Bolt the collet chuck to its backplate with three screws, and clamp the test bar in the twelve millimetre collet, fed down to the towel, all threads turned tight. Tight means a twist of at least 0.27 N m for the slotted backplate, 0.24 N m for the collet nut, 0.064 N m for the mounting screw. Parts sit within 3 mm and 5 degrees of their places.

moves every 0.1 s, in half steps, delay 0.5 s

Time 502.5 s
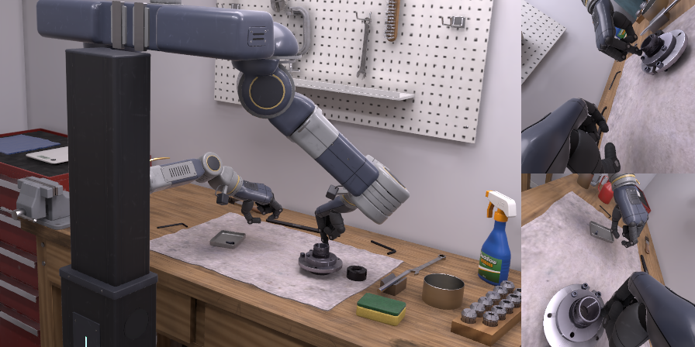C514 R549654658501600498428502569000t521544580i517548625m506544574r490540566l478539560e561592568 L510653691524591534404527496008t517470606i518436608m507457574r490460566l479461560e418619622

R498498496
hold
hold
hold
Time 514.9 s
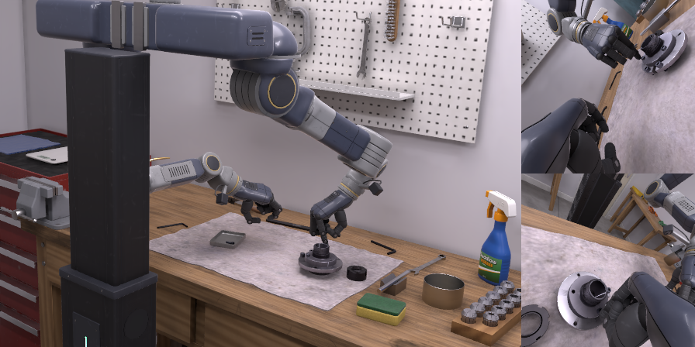C514 R549655661500600500404500473000t521544580i518545624m506544574r490540566l478539560e559580602 L510653691524591534404527496008t517470606i518436608m507457574r490460566l479461560e418618622

R497516488498604501500i498508502e465546404
R494518491498600501500e457542420
R493518494500596500500i498507502
R493516494500592500500
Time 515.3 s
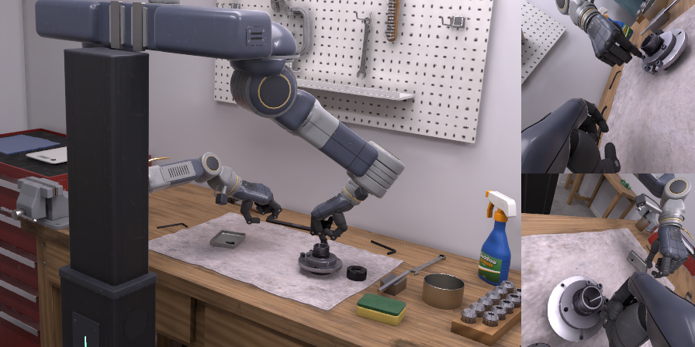C514 R548656660501600500405501530000t521544580i518544623m506544574r490540566l478539560e563587582 L510653692524591534404527496008t517470606i518436608m507457574r490460566l479461560e418619622

R493516494498590501500
R494516496498590501500
R493516499498596501500
R493516499498602501500
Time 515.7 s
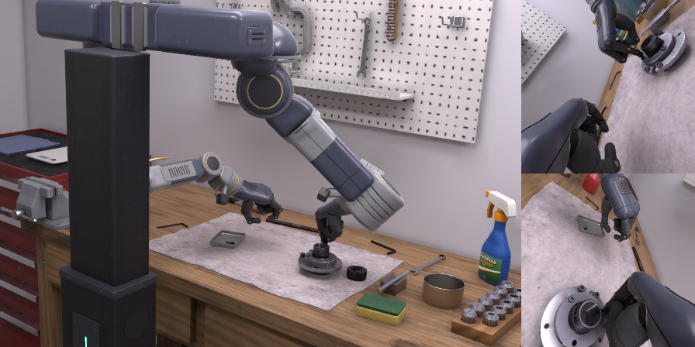C514 R549656658501600499456501590000t521544580i517546624m506544574r490540566l478539560e557596560 L510653691524591534404527496008t517470606i518436608m507457574r490460566l479461560e418619622

R495516498496602502500i498508502e432528551
R495516498496598502500e497504557
R495516498498596501500e530492568
R497516499500600500500i498508502e539482586
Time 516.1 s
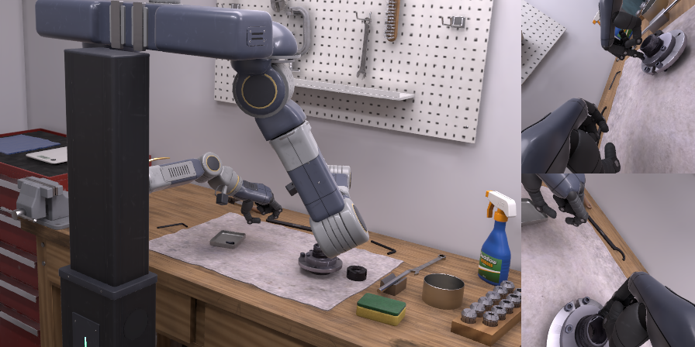C514 R548655658500600500523499597000t521544580i517547624m506544574r490540566l478539560e538609555 L510653691524591534404527496008t517470606i518436608m507457574r490460566l479461560e417619622

R498516501498604501500i498509503e532476601
R496514502498610501500i498509503e515470611
R496514502499614503500i498511503e499468608
R494502500501582502500i498510503e496474575
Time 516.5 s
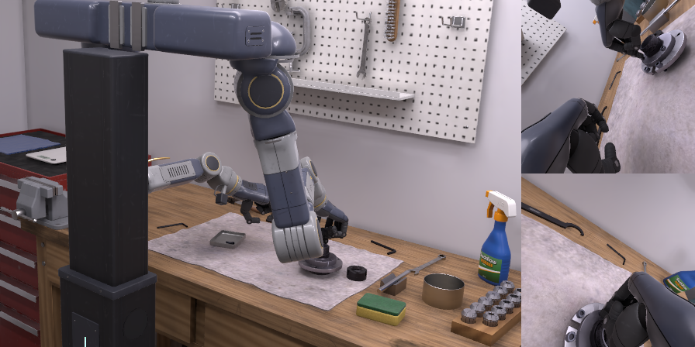C514 R548656658500600500583500556000t521544580i517547624m506544574r490540566l478539560e524616565 L509653691524591534404527496008t517470606i518436608m507457574r490460566l479461560e417619622

R495488498i498511503
R500486496500474500500
R503490490500420500500
R500496489500394500500i500497499
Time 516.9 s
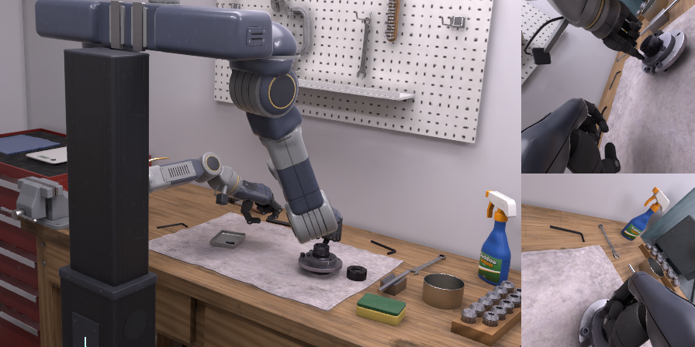C514 R548656659500600500598500481000t521544580i518545624m506544574r490540566l478539560e531611586 L510653691524591534404527496008t517470606i518436608m507457574r490460566l479461560e417619622

R497496493500392500500i501494498e488528395
R498498496500396500500e475522400
R501500497502400499500
R502500499502402499500e464512426
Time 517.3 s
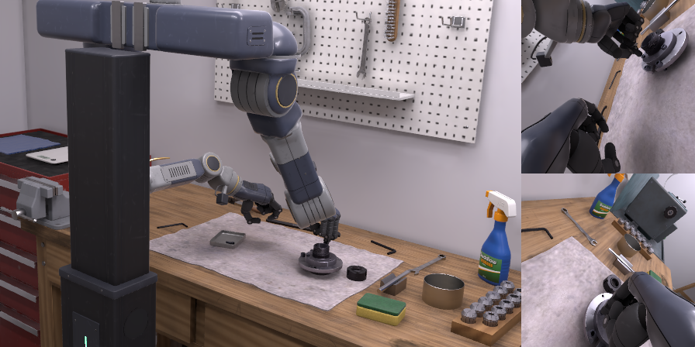C514 R547654660499600500590501456000t521544580i516554626m506544574r490540566l478539560e531609593 L510653692524591534404527496008t517470606i518436608m507457574r490460566l479461560e418619622

R502498499502400499500i500502501e505496442
R504498498502398499500
R504500498502400499500
R503502497501404502500
